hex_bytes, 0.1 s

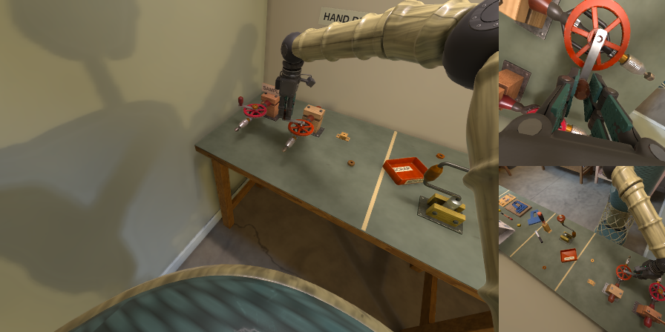R 142 461 719, 0 100 0, -34 0 -94, 19. Base. Camera 1388, 0 73 68, 100 0 0

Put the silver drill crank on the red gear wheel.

812804803800800800FFF800800800
